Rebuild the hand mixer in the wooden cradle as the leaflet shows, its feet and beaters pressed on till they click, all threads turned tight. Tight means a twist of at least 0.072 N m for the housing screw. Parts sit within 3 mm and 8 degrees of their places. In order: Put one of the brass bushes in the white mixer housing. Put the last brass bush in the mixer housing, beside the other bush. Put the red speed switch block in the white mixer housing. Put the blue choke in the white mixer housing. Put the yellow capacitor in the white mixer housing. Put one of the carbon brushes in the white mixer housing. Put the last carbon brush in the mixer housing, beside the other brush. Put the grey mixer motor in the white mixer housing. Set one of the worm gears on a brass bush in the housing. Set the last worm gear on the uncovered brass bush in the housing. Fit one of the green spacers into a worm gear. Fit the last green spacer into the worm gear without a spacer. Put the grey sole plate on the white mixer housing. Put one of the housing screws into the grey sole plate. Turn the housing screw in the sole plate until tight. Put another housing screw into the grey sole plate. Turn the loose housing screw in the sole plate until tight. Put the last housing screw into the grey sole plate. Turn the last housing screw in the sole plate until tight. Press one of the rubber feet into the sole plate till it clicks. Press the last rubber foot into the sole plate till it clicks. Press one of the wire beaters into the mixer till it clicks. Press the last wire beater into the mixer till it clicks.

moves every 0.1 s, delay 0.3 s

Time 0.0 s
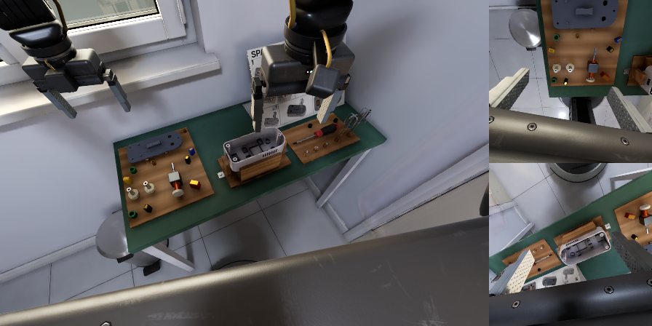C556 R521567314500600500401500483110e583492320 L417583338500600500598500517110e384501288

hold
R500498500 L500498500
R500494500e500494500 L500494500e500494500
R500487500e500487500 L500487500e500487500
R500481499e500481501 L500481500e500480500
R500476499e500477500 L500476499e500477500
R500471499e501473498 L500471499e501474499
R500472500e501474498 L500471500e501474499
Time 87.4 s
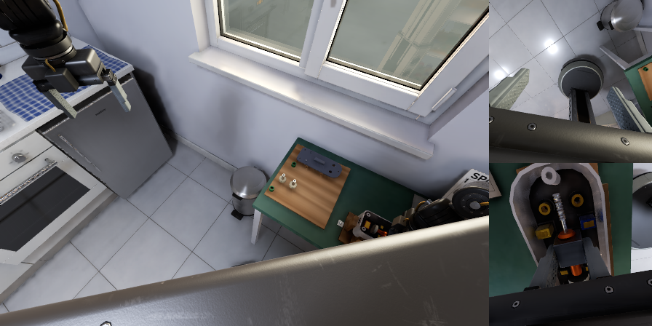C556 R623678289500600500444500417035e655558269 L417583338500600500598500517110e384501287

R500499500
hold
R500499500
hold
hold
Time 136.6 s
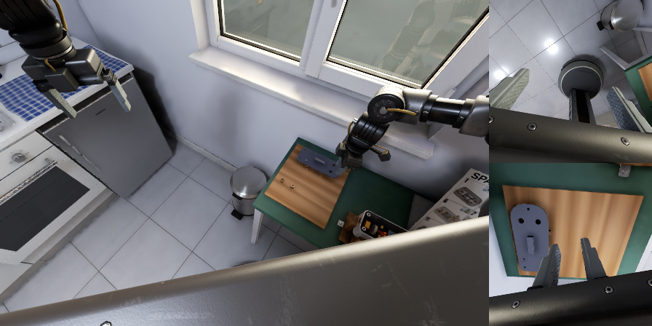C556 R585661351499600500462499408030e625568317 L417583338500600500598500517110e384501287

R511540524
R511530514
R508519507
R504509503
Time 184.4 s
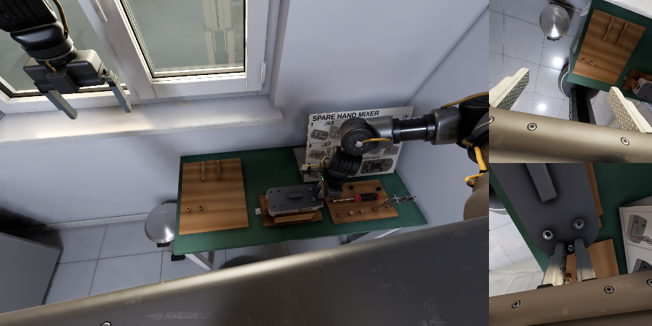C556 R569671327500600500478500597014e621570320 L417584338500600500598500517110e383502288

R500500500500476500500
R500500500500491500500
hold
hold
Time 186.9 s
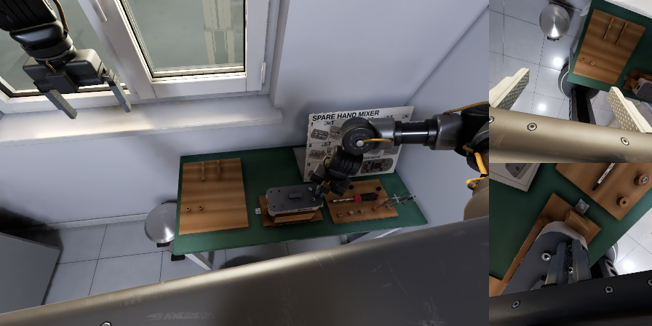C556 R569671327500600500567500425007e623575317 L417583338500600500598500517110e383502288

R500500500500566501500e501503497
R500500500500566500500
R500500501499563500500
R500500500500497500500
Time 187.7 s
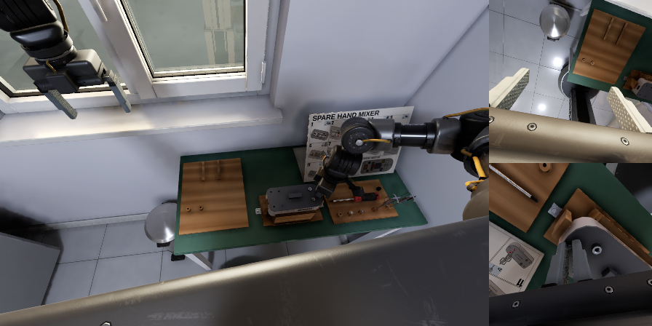C556 R569671326500600500464500407007e624578315 L417583338500600500598500517110e384502288

R500500500500523500500
R500500500500545500500e499501500
R500500500500561500500
R500500500500564500500
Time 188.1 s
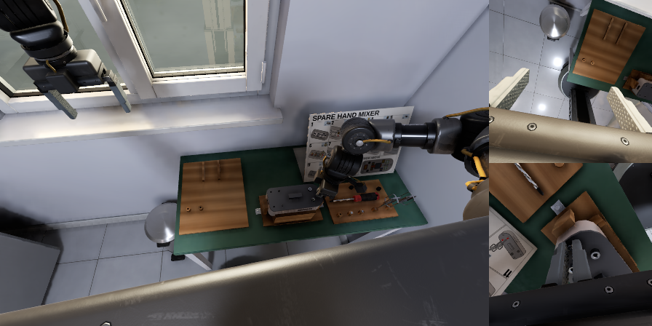C556 R569671326500600500458500409007e624578315 L417583338500600500598500517110e383502288

R500500500500566500500
R500500500500563500510e500503499
R501500500500546500507
R501500500500525500500
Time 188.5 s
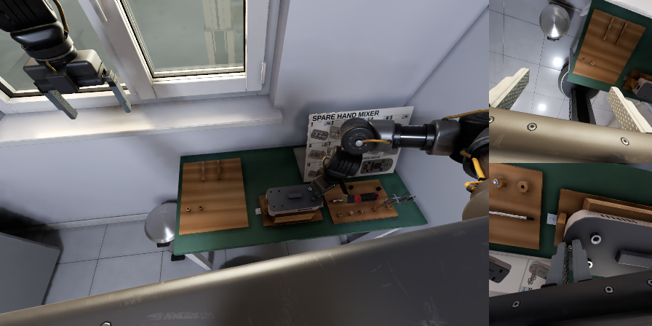C556 R569671326500600500404500471008e624580314 L417584338500600500598500517110e383502288

R500500500
R499500500500501500500
R499498499500493500500
R500495499500485500500
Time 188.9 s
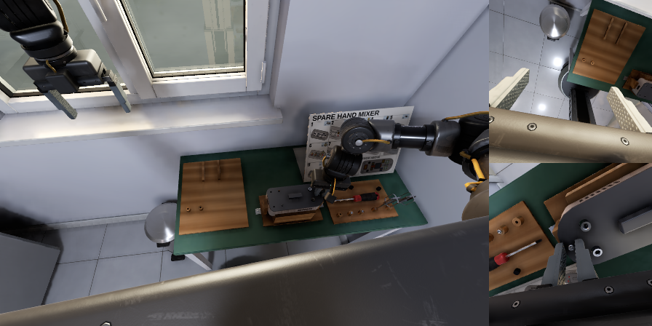C556 R569671327500600500401500514015e624580314 L417583338500600500598500517110e383502288

R500491500500471500500e501489504
R500487500500459500500e499481508
R500484500500450500500e500481507
R500484500500448500500e501483505
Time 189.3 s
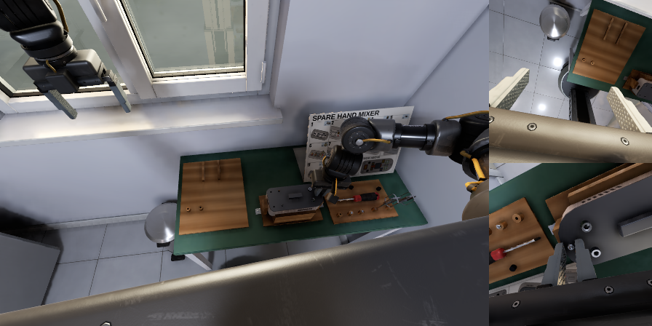C556 R569670326500600500400500495015e624579314 L417583338500600500598500517110e383502288

R500484500500446500500e500480506
R501484500500447500500e501480505
R507487498500449500500e505485499
R515490495499450500500
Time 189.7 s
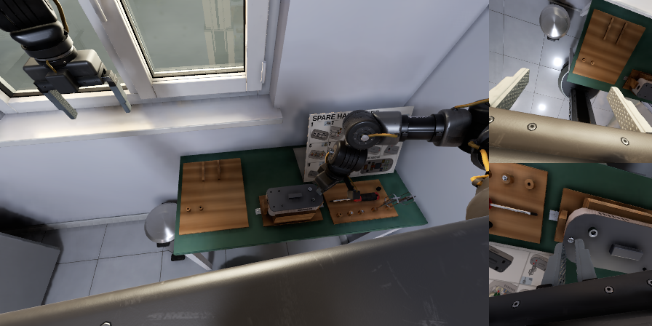C556 R569664326500600501427500432015e624571317 L417584338500600500598500517110e383502288

R526495493500453500500
R533498491500455500508
R537500489500456500500
R537500489500455500500
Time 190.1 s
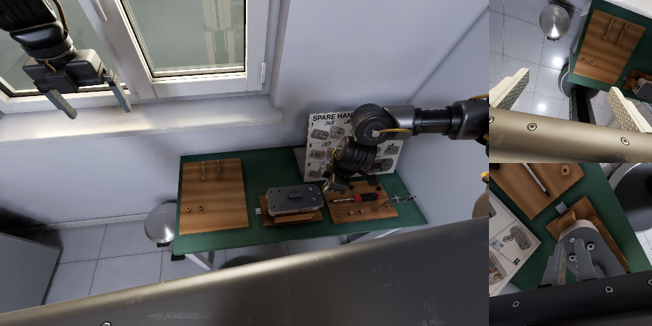C556 R575659325500600500486500401015e629566314 L417583338500600500598500517110e384502288

R537500490500456499500
R537500490500456499500
R536502490500457500500e521491469
R536508490500457500500e519491471
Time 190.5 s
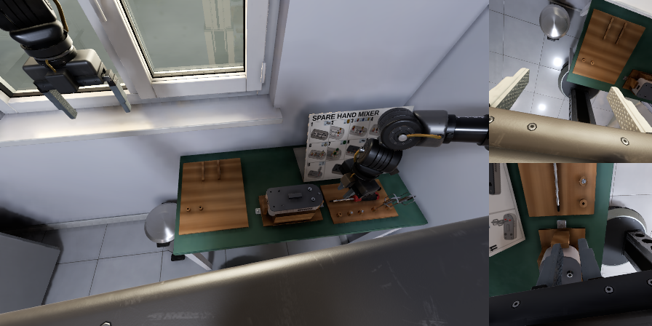C556 R589659321500600500544500410023e640563302 L417583338500600500598500517110e383502288

R530523492500463500500
R523537494500472500500
R514546496500483500500
R507545499501491500500
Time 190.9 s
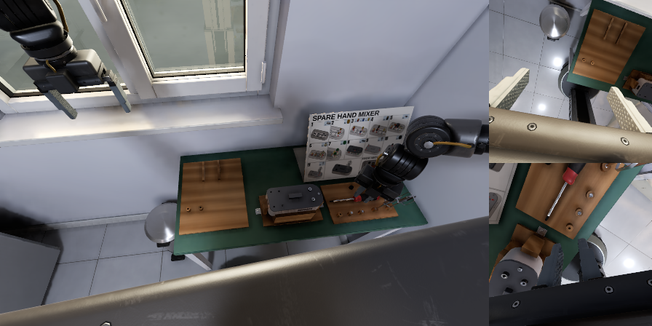C556 R602663318500600500585500447023e647561292 L417583338500600500598500517110e383502288

R502535500
R500523500
R499510499
hold
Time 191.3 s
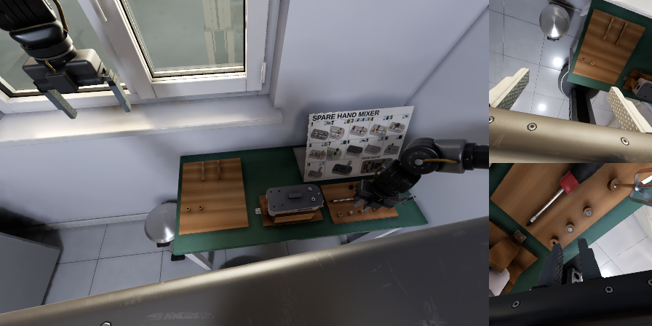C556 R606680316500600499592500462023e645568293 L417583338500600500598500517110e383502287

R500500499
hold
hold
R500506500
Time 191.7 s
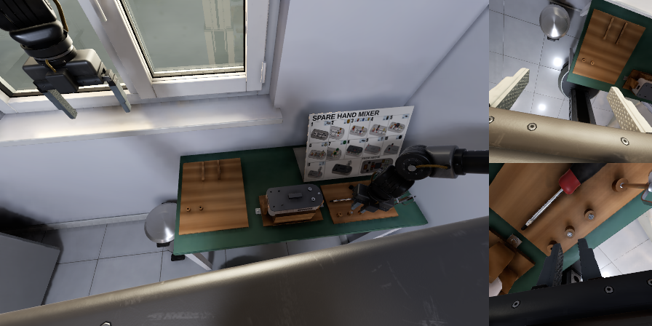C556 R606683316500600500592500462023e644569293 L417583338500600500598500517110e383502288

R500513500
R500522500
R500525501
R500523500
R500515500
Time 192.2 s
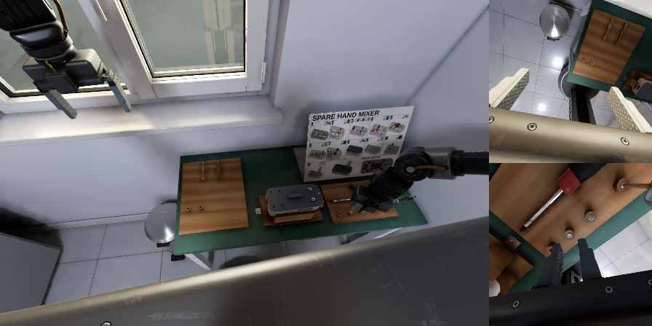C556 R606686316500600500592500462023e643572295 L417583338500600500598500517110e383502288

R500507499
R500502500500500500500
hold
R500499500500500500478
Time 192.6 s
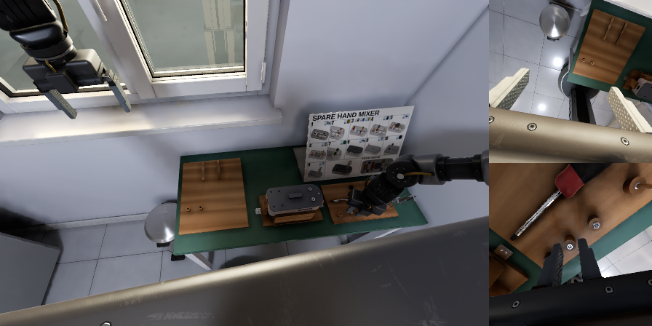C556 R606694316500600500592500462023e640576296 L417583338500600500598500517110e383502288

hold
R500500500
hold
hold
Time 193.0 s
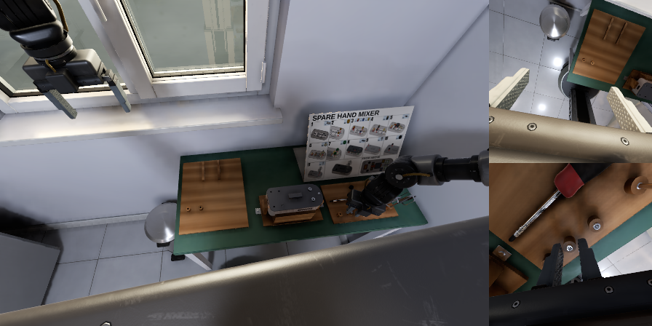C556 R606694316500600500592500462020e641576296 L417583338500600500598500517110e383502288

hold
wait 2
R500495500
R500488500
R500474500
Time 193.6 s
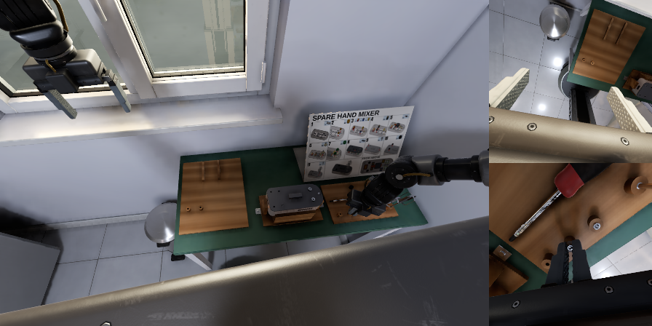C556 R606694316500600500592500462007e641576296 L417583338500600500598500517110e383502288

R500463500e510478493
R499452500e512473490
R499447500500499500500e512472488
R496446500499495500500
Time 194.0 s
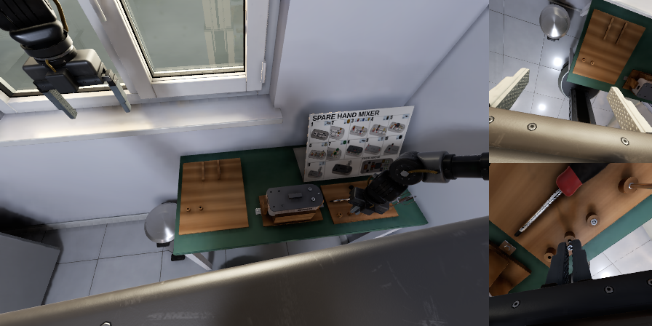C556 R606685316500600500592500462007e643571294 L417583338500600500598500517110e383502288

R490450502499489500500
R480463503499478500500
R470479504499467500500
R461491506500457500500
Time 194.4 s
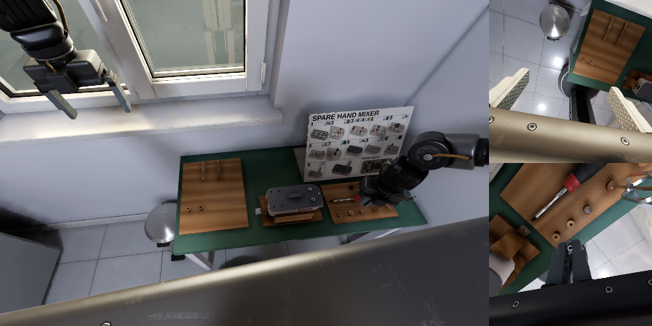C556 R605665317500600500595500468007e648561290 L417583338500600500598500517110e383502288

R456497508500452500500
R455500507500451500500e470506541
R454500507500450500500
R455500506500450500500
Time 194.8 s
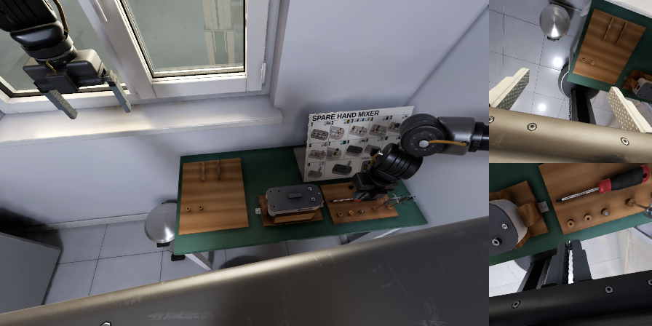C556 R591659319500600500598500520007e642562299 L417583338500600500598500517110e383502288

R455500506500450500500
R454500507500449500500
R454500507500449500500
R455500507500451500500e457503531
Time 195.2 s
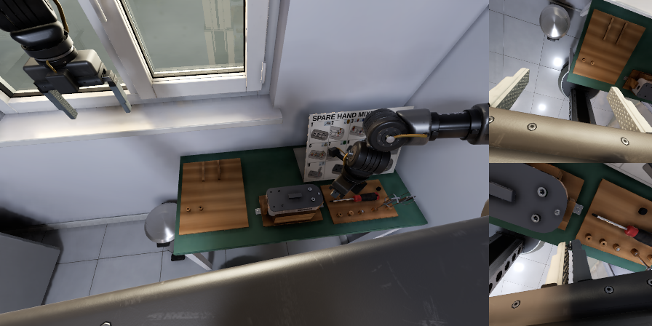C556 R574659321500600500564500577007e628565315 L417584338500600500598500517110e383502288

R456500506500451500500e456502528
R455499506500450501500e452492528
R455499506500449501500e450491525
R455499507500450500500e451493522
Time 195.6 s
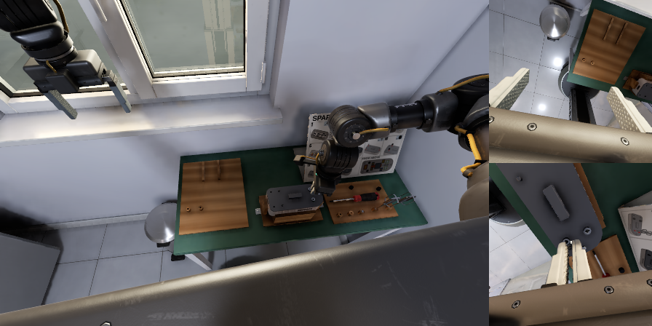C556 R556659324500600500500500600007e611566328 L417583338500600500598500517110e383502288

R456500506500450500500e452496518
R459500507500454500500e456497514
R464501505500459500500
R472505504500468501500
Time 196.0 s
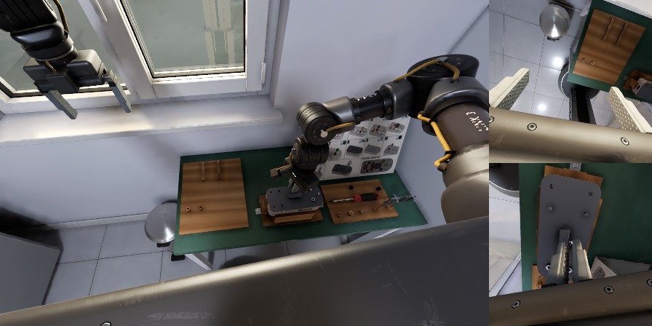C556 R538659327500600500437500577007e592564337 L417583338500600500598500517110e383502288

R480510502500477501500
R489514501500488501500
R496514501501495500500
R500509500
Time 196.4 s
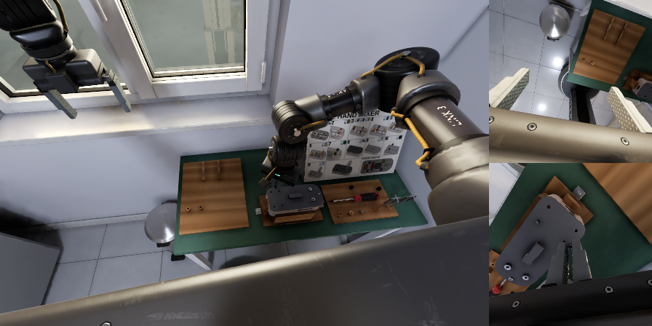C556 R527661329500600499409500541007e580564340 L417583338500600500598500517110e384502288

R500504500
R500501500500500500500
R500500500
hold
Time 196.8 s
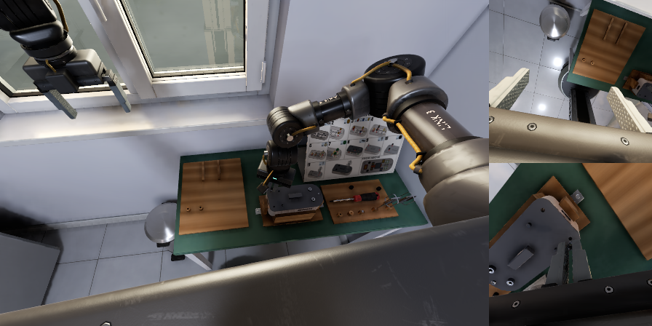C556 R525665329500600500407500537007e578567339 L417583338500600500598500517110e383502288

R500500500
R500502500
R500504500
R500505499
R500505499
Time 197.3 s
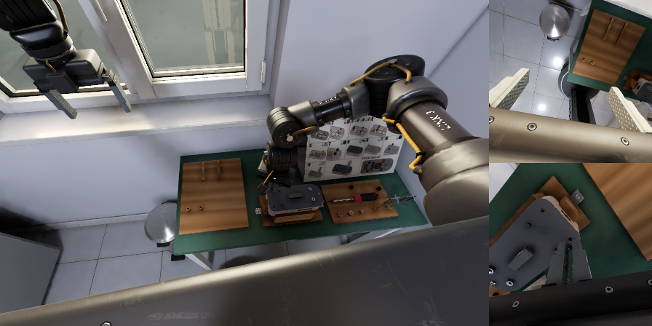C556 R525665329500600500407500537007e578567339 L417583338500600500598500517110e383502288

R500505500
R500505500
R500505500
R500505499
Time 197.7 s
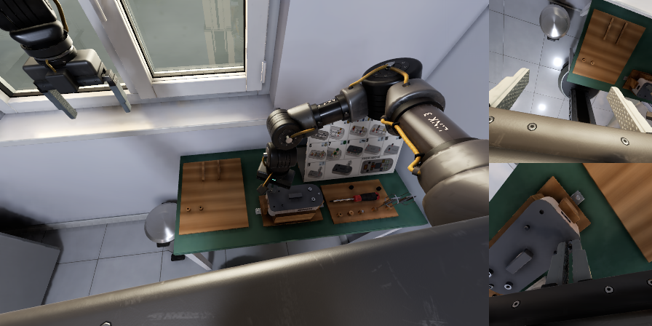C556 R525667329500600500407500537007e578569339 L417583338500600500598500517110e384502288

R500505500
R500505500
R500505499
R500504499
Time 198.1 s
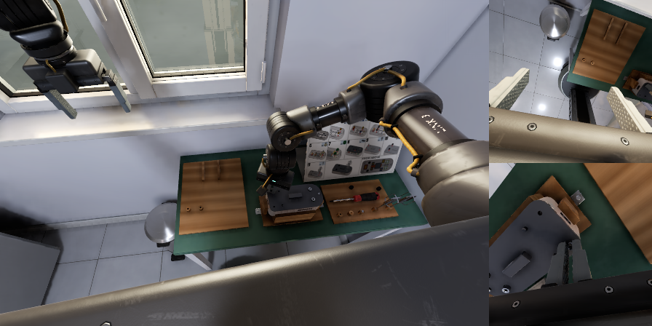C556 R525669329500600500407500537007e577570339 L417583338500600500598500517110e383502288

R500500500
hold
hold
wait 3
R500500499500503500500
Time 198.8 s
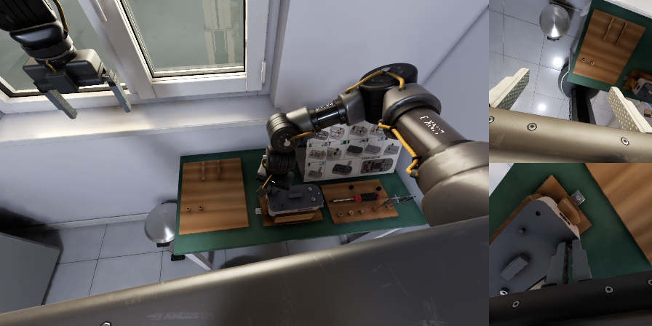C556 R525670329500600500407500537007e577571339 L417583338500600500598500517110e383502288

R500500499500521500500
R500500499499541500500
R500500499499556500500
R500500499500561500500
R500500500500561500500
R500500500500562500500
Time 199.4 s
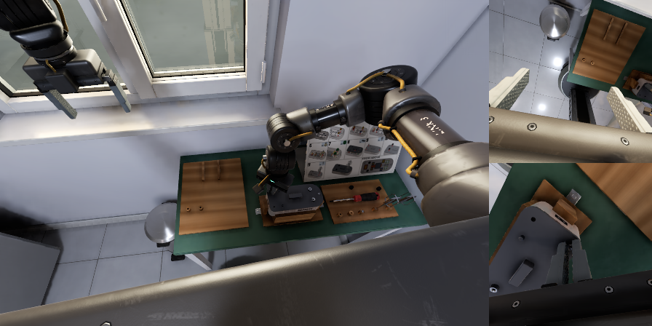C556 R525670329500600500426500567007e579573338 L417583338500600500598500517110e383502288

R500500500500562500500e500500500
R500500500500562500500e498497501
R500500500500563500500
R499500500500562500500e500500500
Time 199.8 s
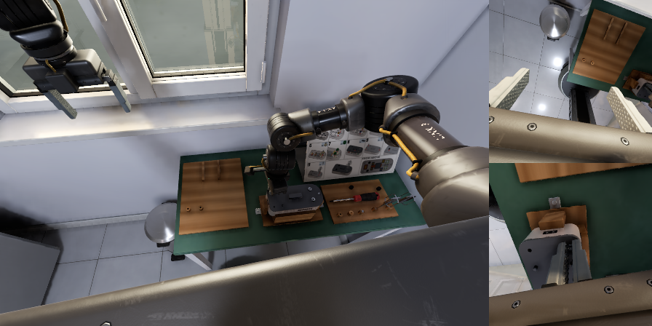C556 R525670329500600500499500600007e580577337 L417583338500600500598500517110e383502288

R500500500500563500500e498498501
R500500500500562500500
R500500500500562500500e500500500
R500500500500562500500e498499500
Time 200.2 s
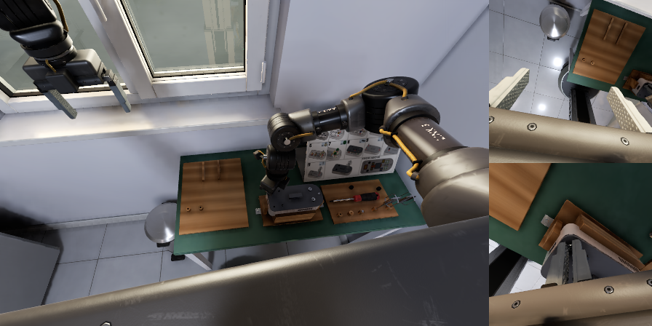C556 R525671329500600500575500566007e580576337 L417583338500600500598500517110e383502288

R500500500500562500500
R500500500500562500500e500503499
R500500500499562500500e498497501
R501500500499561500500
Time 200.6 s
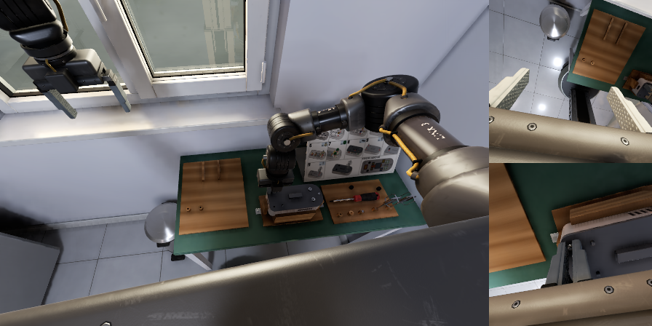C556 R525671329500600500599500488007e580577337 L417583338500600500598500517110e384502288

R501500500500563500500e501502499
R501500500500563499500e499498501
R500500500500562500500
R500500499499562500500e500503499
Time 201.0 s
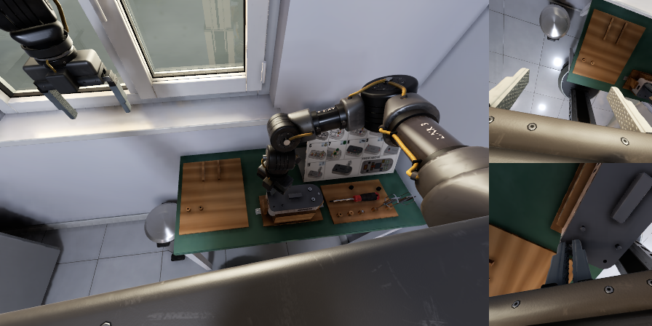C556 R525671329500600500557500418007e580577337 L417583338500600500598500517110e384502288

R500500499499562500500e499498501
R500500500500562500500
R500500500500562500500e501503499
R500500499500560500510
